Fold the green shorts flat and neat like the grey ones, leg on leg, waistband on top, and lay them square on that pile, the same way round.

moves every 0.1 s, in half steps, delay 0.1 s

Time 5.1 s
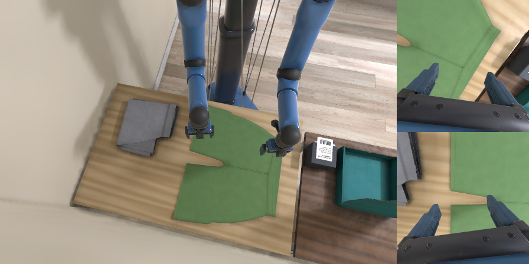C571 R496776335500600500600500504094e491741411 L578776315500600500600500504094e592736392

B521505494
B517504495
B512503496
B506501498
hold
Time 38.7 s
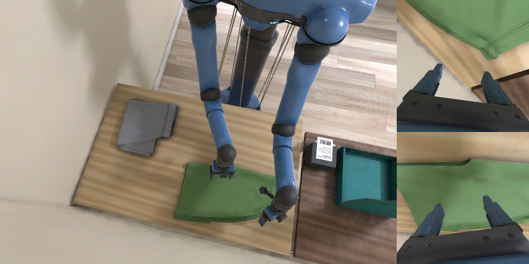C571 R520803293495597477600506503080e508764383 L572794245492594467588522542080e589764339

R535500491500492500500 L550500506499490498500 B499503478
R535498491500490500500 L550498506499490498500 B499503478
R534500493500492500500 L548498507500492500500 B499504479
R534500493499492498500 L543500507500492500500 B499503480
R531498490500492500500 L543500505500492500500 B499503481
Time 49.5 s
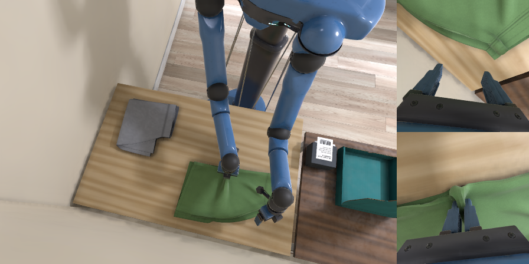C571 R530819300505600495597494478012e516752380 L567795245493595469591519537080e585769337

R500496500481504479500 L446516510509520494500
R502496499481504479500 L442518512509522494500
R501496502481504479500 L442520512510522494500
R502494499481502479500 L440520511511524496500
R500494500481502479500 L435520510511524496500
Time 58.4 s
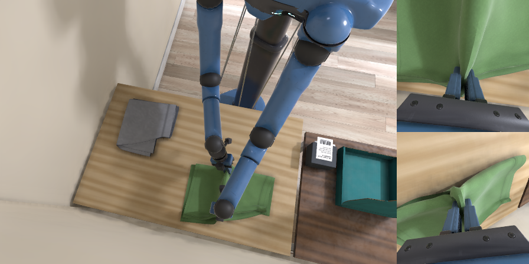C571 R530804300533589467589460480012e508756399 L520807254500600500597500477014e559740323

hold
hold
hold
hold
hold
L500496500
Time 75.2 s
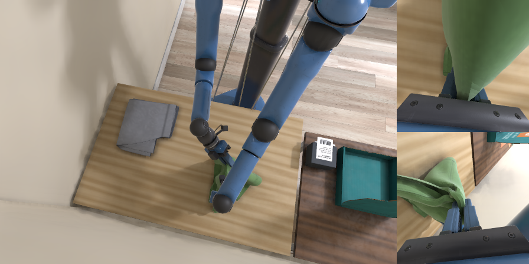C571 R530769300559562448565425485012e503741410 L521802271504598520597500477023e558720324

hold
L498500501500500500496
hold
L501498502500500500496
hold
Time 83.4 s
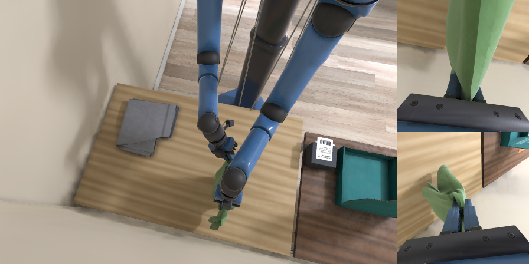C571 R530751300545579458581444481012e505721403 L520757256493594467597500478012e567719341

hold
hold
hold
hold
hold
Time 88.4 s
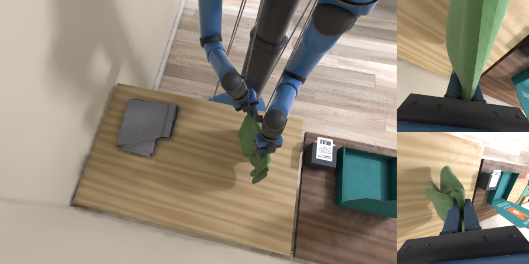C571 R555750352551584482586451514012e509731435 L562755308502596471599502515012e596732389

hold
hold
hold
B501498498
B504490492
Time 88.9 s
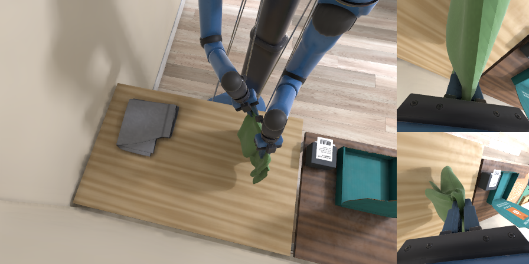C571 R555750352551584482586451514012e509731435 L562755308502596471599502515012e596732389

B509478482
B514465473
B517455465
B519449459
B521444455
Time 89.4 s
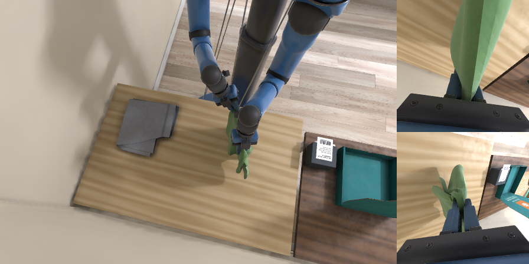C571 R531750358549584477587451505012e494731443 L534755313499596471600503505012e578732390

B522443455
B521445456
B519449459
R506498500501500502500 B516456464
B513465472
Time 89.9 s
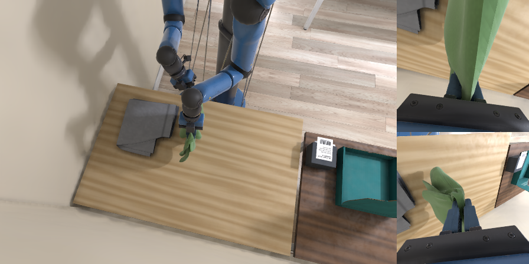C571 R488750375545584469587451491012e467731465 L483755330495596471599502489012e540732398

B510476481
B505489490
hold
hold
hold
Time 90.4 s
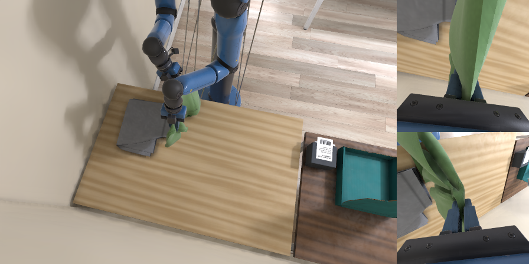C571 R477750381543584467586451487012e458731474 L469755337493596471599502484012e527732403

hold
hold
B500500500
hold
hold
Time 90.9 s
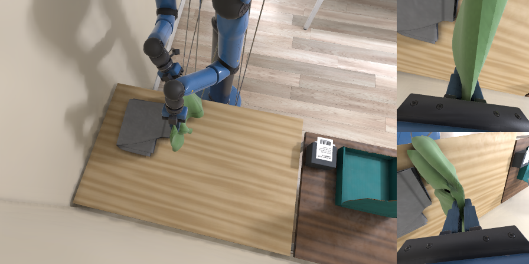C571 R477750381543584467586451487012e458731473 L470755337493596471599502484012e527732403

hold
hold
hold
hold
hold
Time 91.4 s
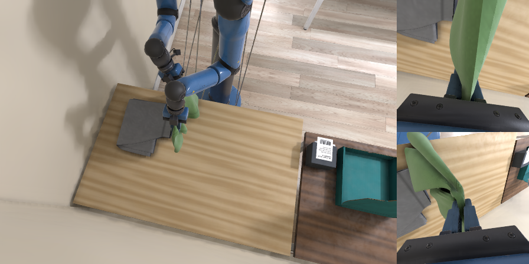C571 R478750381542585467586452487012e458731473 L471755336493596472599502484012e528732403

hold
hold
hold
hold
hold
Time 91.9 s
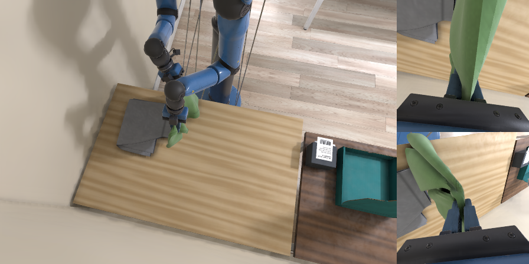C571 R478750381542584467586451487012e458731473 L470755336493596472599502484012e527732403

hold
hold
hold
hold
hold
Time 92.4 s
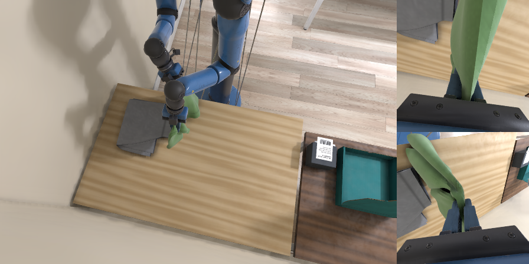C571 R477750381542584467586451487012e458731473 L470755336493596471599502484012e527732403

hold
hold
hold
hold
hold
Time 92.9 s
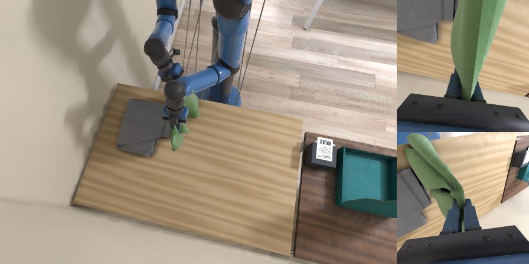C571 R477750381542584467586451487012e458731473 L470755336493596472599502484012e527732403

hold
hold
hold
hold
hold
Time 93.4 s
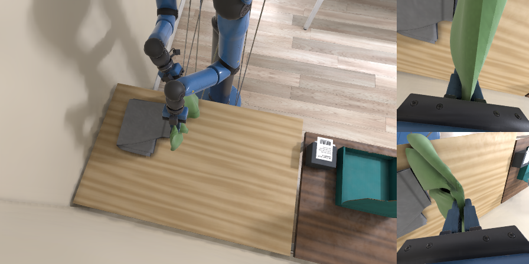C571 R478750381542584467586451487012e458731473 L470755336493596472599502484012e527732403

hold
hold
hold
hold
hold
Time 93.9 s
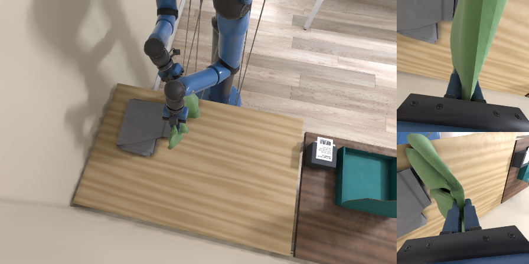C571 R478750381542584467586451487012e458731473 L470755336493596472599502484012e527732403

hold
hold
hold
hold
hold
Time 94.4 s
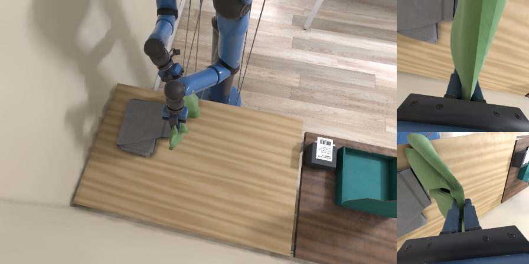C571 R478750381542584467586451487012e458731473 L470755336493596472599502484012e527732403

hold
hold
hold
hold
hold
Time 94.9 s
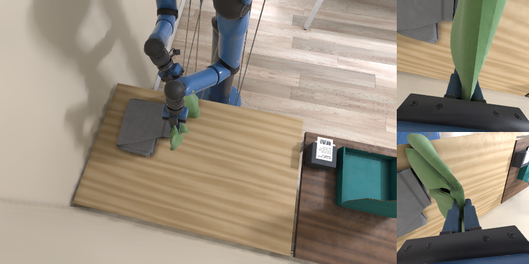C571 R478750381542584467586451487012e458731473 L470755336493596472599502484012e527732403

hold
hold
hold
hold
hold
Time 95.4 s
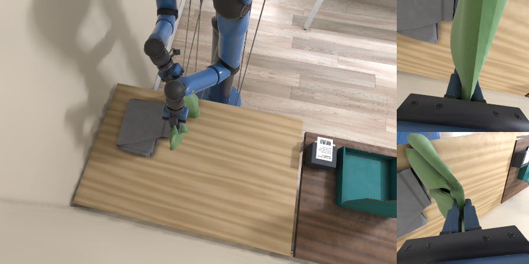C571 R478750381542584467586451487012e458731473 L470755336493596472599502484012e527732403

hold
B500500502
B499502509
B497504521
B496507534
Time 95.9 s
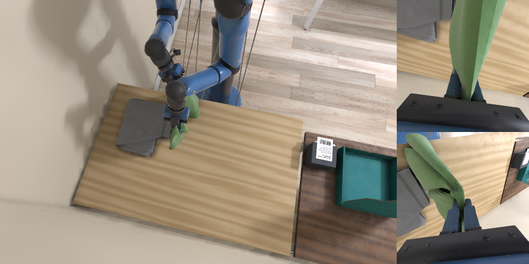C571 R479750380543584468587451488012e458731473 L473755335494596471599502486012e528732403

B495509547
B493511557
B492512564
B491513569
B491514573
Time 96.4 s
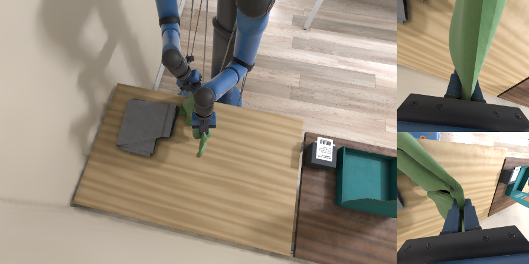C571 R501750373549584478587451506012e461731461 L504755328500596471600502506012e543732406

B491514573
B491513570
B492512565
L499498503500500500506 B493511558
B494509548
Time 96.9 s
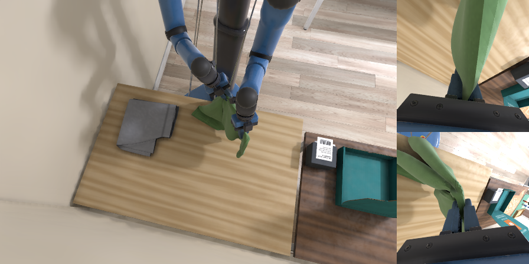C571 R531750372553585491583452529012e469731446 L546755330507596472595503532010e563732415

B495507537
B498504523
B499502510
L497500499500500500506
hold
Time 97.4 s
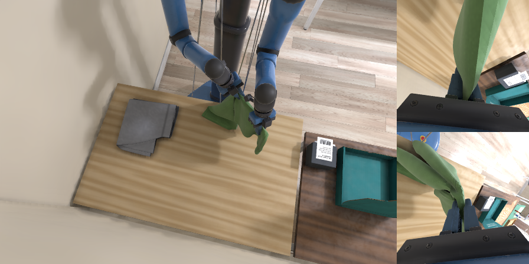C571 R542750374553585497579452537012e473731440 L560755333510596472591503541009e570732420

hold
L500498500
hold
hold
hold
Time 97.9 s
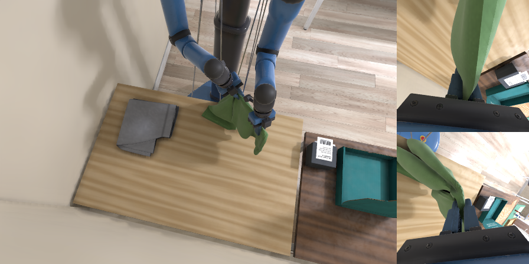C571 R541750374553584496579451537012e473731440 L560755333510596472591503541009e570732420

hold
hold
hold
hold
hold
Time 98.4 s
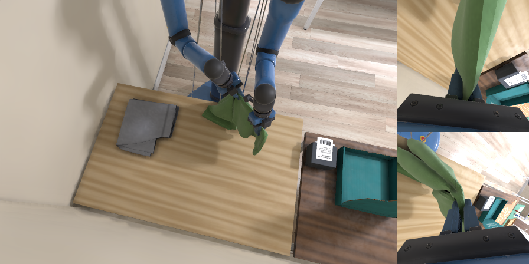C571 R541750374554584496579451537012e473731440 L560755333510596472591503541009e570732420

hold
hold
hold
hold
hold
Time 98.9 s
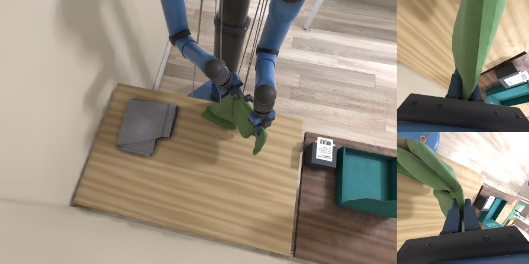C571 R541750374553584496579451537012e473731440 L560755333510596472591503541009e570732420

hold
hold
hold
hold
hold
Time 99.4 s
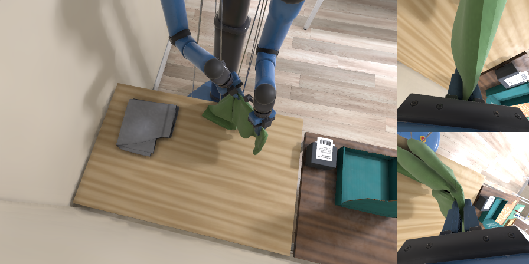C571 R541750374553584496579451537012e473731440 L560755333510596472591503541009e570732420

hold
hold
hold
hold
hold
hold
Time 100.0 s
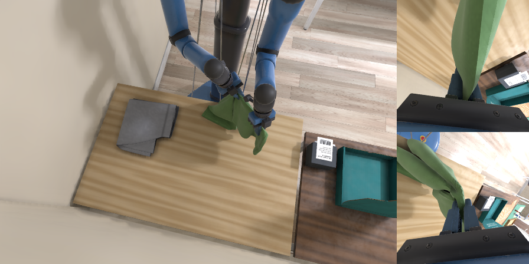C571 R541750374553584496579451537012e473731440 L560755333510596472591503541009e570732420

hold
hold
hold
hold
hold
hold
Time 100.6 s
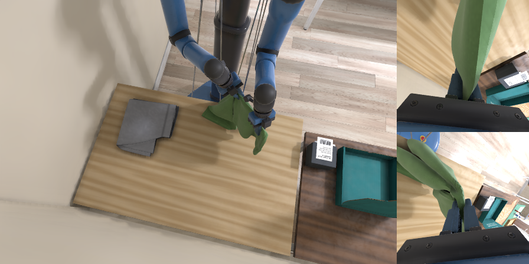C571 R541750374553584496579451537012e473731440 L560755333510596472591503541009e570732420

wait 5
R496508489498500501500 L498508490
R493516477495498504500 L496516480501498502500
R491520471495498504500 L494520474499498503500
R490522469495500504500 L493522471499498503500
R489522466493500505500 L492524469499498503500
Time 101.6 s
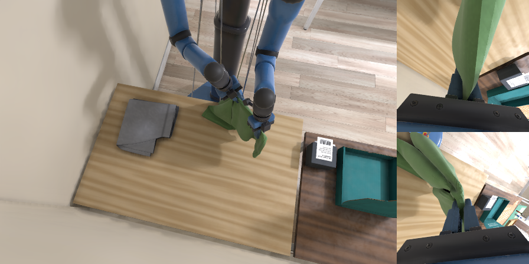C571 R540753370552585495580454539012e474731439 L559758329509596472591504542009e570732418

R488524464491498506500 L492524469499498503500
R488526464491498506500 L494524468499498503500
R488526464492498507500 L493524466499498503500
R487526462492498507500 L493526466500498504500
R486528458491498506500 L492528462
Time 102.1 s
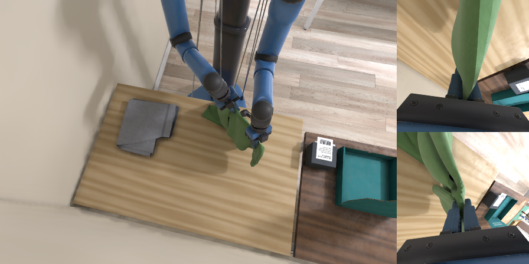C571 R537760360547588490581461543011e475731435 L557765320507596472590506544009e568732412

R486528458491498506500 L492528462497498503500
R486526458490498506500 L492526462497498503500
R486526458490498508500 L492524464500498504500
R486526460490498508500 L494524464500498504500
R486524458490498506500 L494524462497496503500
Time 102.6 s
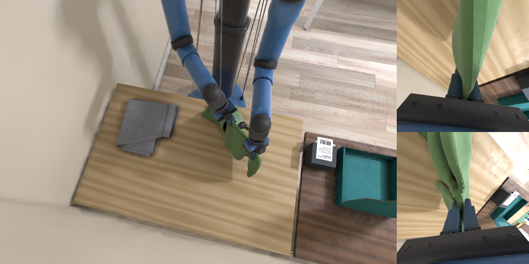C571 R533768349542589484582470548011e477729430 L555773310504596471589509545009e567732404

R486524458491500506500 L492524462497496503500
R486524458491500506500 L492524464497496503500
R486522460491500506500 L495524465497496503500
R487522462491500506500 L493520466497496503500
R487520462491500506500 L493520466497496503500
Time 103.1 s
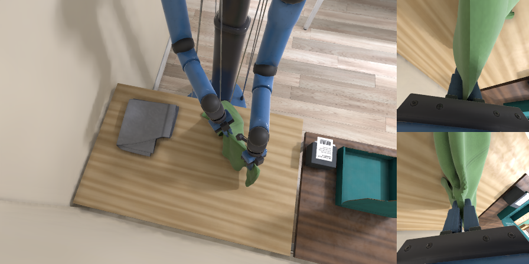C571 R529775337537590477583479551011e478728425 L553780299503595469587513548009e566731396

R486520465491500506500 L494520468496496506500
R487518466491500506500 L495518470
R488516468491500506500 L495516472497498503500
R488516470493500505500 L495514472497496503500
R491514471493500505500 L497514475497496503500
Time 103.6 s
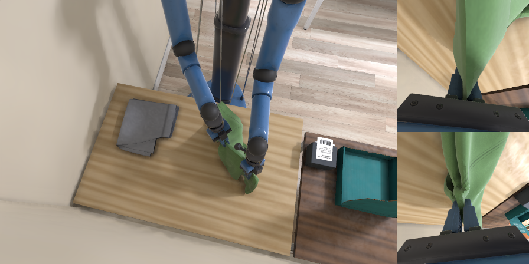C571 R525781327533590470584487553011e479726420 L552786290500594467584517551009e564729389

R490514474493500505500 L497512475
R490512476495500504500 L496510478499498503500
R492508480495500504500 L497508482499498503500
R494504490 L500504489
hold
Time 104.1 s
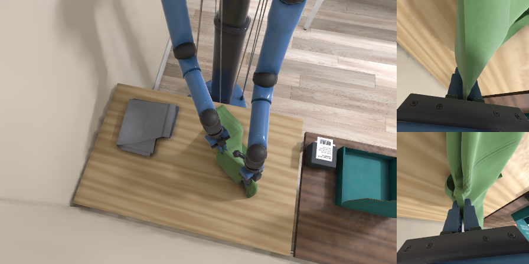C571 R523785320529589466584493554011e480724415 L550790284499594466583520552009e564727383

hold
hold
hold
L500500500
R500500500
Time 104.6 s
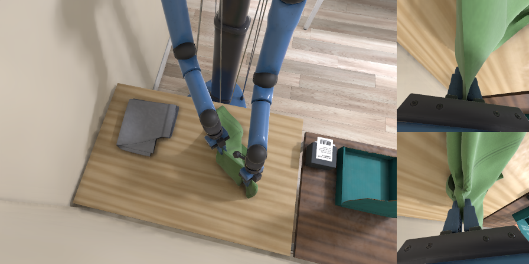C571 R523785319529589465584494554011e480724415 L551790284499594465583520552009e564727382

hold
hold
hold
R497500493498500501500 L497500493499498503500
R493502481496500501500 L496502484
R490504476496500501500 L494502479
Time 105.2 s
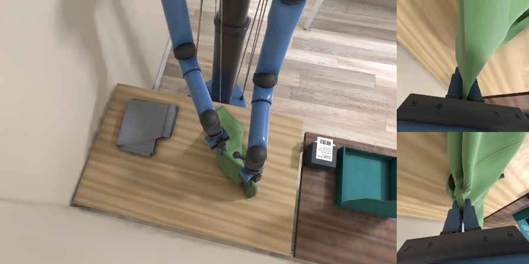C571 R522785318528589465584495554011e480724414 L550790282498594465582521553009e564727382

R489506472494500502500 L492502475499498503500
R489506472495502504500 L492504473
R488504470495502504500 L492502473499498503500
R488504470495500504500 L492502473497498503500
R488504470495500504500 L492502475498500505500
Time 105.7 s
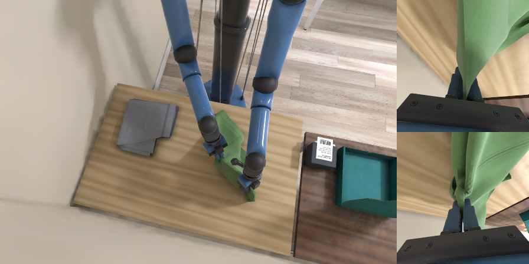C571 R519787310526588461584499554010e481721409 L548791275497593464581523554009e562724375

R489504472495500504500 L492502475
R489504472494500502500 L492502475499498503500
R489506477496502501500 L493502477499498503500
R490502480496502501500 L495502483
R496500489
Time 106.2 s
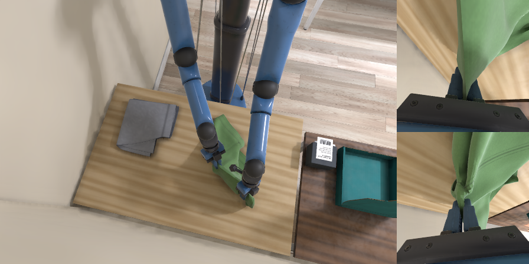C571 R517789302523587457584504553010e482717403 L546792269495593463580526554009e561721368

L499498498
hold
hold
R499500503
R499506503 L500504500
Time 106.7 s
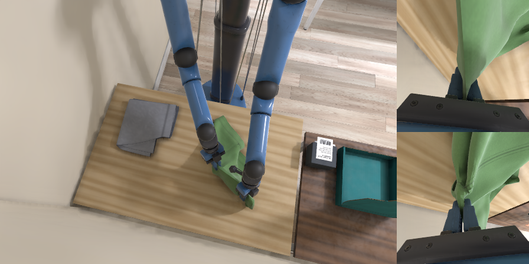C571 R516789302523587457584504553010e482716401 L546792268495593463580526554009e561720367

R498518501e500518500 L500518500e501518502
R500534500e500536500 L500534500e501536502
R500546500e500544500 L500546500e500544500
R500550500e501540497 L500550500e501542497
R500544500e500540500 L500546500e500540500
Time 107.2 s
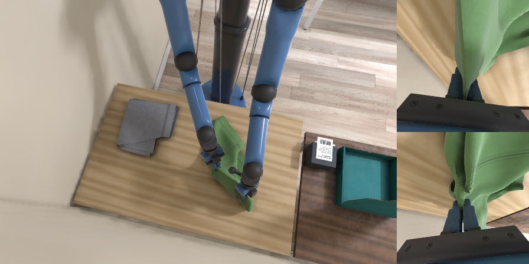C571 R516797302523587457584504553010e482723401 L546801268495593463580526554009e561726366

R499536503e501542502 L500538500e501542502
R499528503e498544505 L501526502e501544504
Re500528504 L501512502e501528504
hold
hold
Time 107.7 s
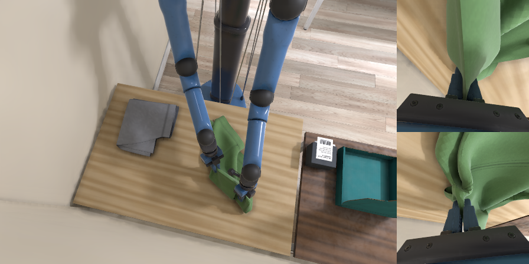C571 R516805302523587456585504553010e482733402 L546809268495593463580526554009e561737367

hold
hold
R494504490499500503500 L494502491501500502490
R489510478496500506500 L491504482
R487512473496502506500 L489504478
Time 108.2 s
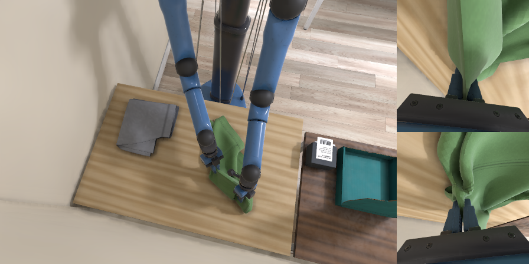C571 R515805300522587456584506553010e482732401 L545809267495593463580526554009e561736366

R487512473496502506540 L490506480500498500540
R492506480 L492502484498498501540
R496500489501500502540 L496498489498500501540
R498488494501500502540 L499490496500500500540
R500478500500500500536 L500476500500500500540
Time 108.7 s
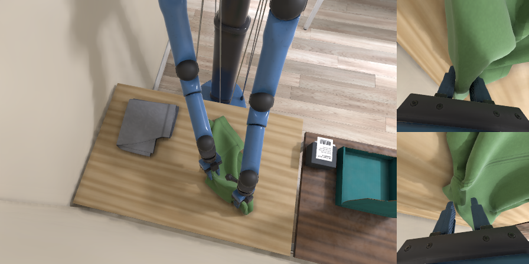C571 R513807294518587454584510553041e483727393 L543810262495593462579527555038e559731360

R497458508501500502500 L506456504
R493440516503498503500 L513440510
R492426529510498505500 L516430519504500500500
R488424546515496505500 L518424529508500499500
R483432560516496507500 L528426543510496498500
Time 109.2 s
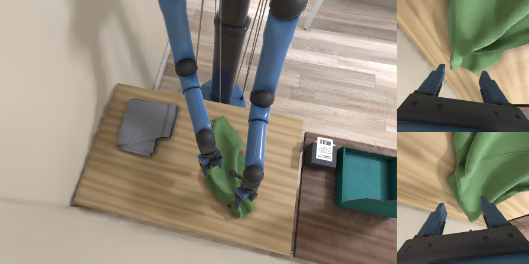C571 R511792299516590459584510554070e481732399 L546795265495593464579526555071e561735364

R477444567514498509500 L531436552511494500500
R483468545509498507500 L520462535
L507488512503498501500
R500500500
hold
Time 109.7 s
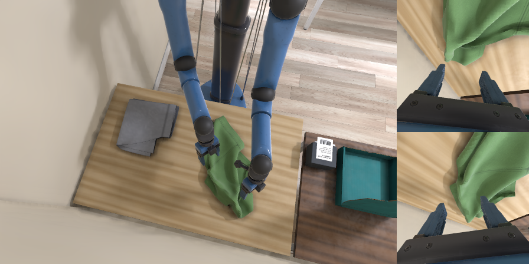C571 R508782310513593466582509557070e480736407 L551783273496595469577523559071e563738370

hold
L501500502
hold
hold
hold
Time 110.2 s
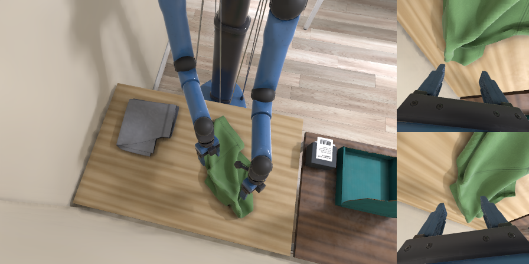C571 R508783310513593467582509557070e480736406 L551784273496595469577523559071e563738370

hold
R503496518502502499494 L501496513500498500494
R508492538504502500486 L499490526498498501485
R510490552504504500500 L499486535496498501500
R512488562506504500476 L499486541499498503478
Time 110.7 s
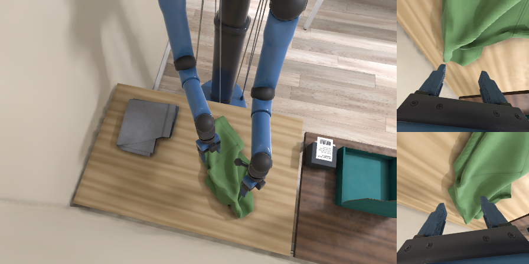C571 R509782315512594469583508556064e480738409 L551783277496595468577524560061e563740373

R514486570506504500500 L498484544499496503500
R515486571506506500489 L497484546499496503489
R514486574508506499500 L497486548499496503500
R515486576508506499490 L498484550498496505489
R516486580508504499500 L498482550
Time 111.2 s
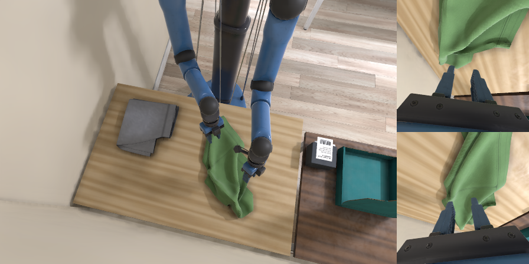C571 R513778335511596474586504552028e479743421 L550778290494594466574527562028e564744384

R516484580509504501490 L499482552499496503490
R517484577509506501500 L498484550499496503500
R516486573508506499494 L499486548499496503494
R514488568506504500500 L498486544499496503500
R513488561506504500493 L498486539499498503494
